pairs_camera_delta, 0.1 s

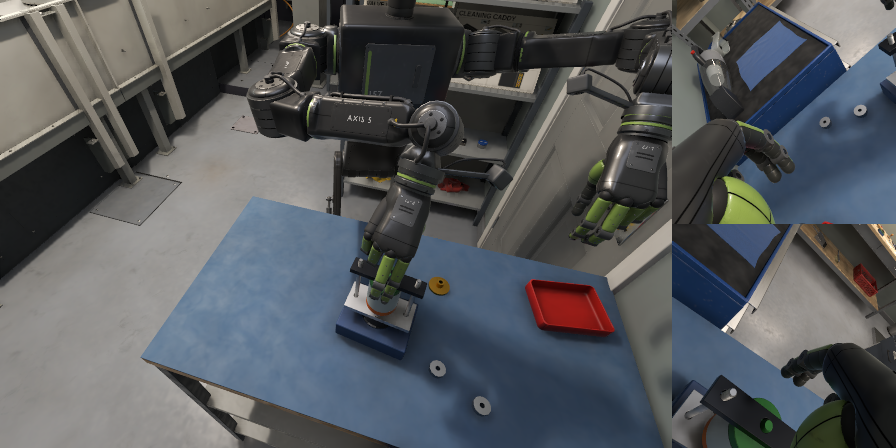R 89 71 524, -12 64 76, -39 68 -62, 95, tips 15 -8 124, 23 101 125, 6 102 125, -10 40 66, -22 39 59. L 391 -4 514, -2 67 74, 39 -68 63, 45, tips 15 -17 124, 24 -76 125, 6 -77 125, -10 -40 66, -21 -39 59. Base. Camera 639, 2 -67 -74

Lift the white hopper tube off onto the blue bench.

R: position x=-1 y=+22 z=+24 rotation rx=+0.2 ry=+0.2 rz=+0.3 grip=-24 thumb thumb_x=+0 thumb_y=+13 thumb_z=+0 index index_x=+0 index_y=-13 index_z=+0 middle middle_x=+0 middle_y=-12 middle_z=+0 ring ring_x=+0 ring_y=+0 ring_z=+0 little little_x=+0 little_y=+0 little_z=+0 | L: position x=+0 y=+0 z=+0 rotation rx=+0.0 ry=+0.1 rz=-0.1 grip=+1 thumb thumb_x=+0 thumb_y=+0 thumb_z=+0 middle middle_x=+0 middle_y=+0 middle_z=+0 ring ring_x=+0 ring_y=+0 ring_z=+0 little little_x=+1 little_y=+0 little_z=+0 | base forward=+0 left=+0 turn_left=+0.0
